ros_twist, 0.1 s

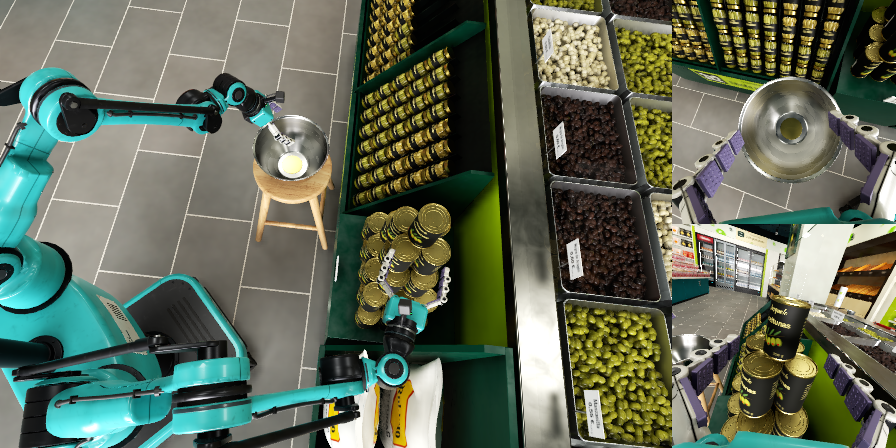R 744 -359 883, 85 53 -9, 53 -85 0, 116. L 785 223 701, 50 -17 -85, -32 -95 0, 116. Camera 390 -405 1759, 27 24 -93, 77 -63 6

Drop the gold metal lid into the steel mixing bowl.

right_twist: {linear: {x: -0.043, y: -0.033, z: 0.007}, angular: {x: 0.00, y: 0.00, z: 0.00}}
right_gripper: {position: 0.116}
left_twist: {linear: {x: 0.000, y: -0.008, z: 0.032}, angular: {x: 0.00, y: 0.00, z: 0.00}}
left_gripper: {position: 0.116}
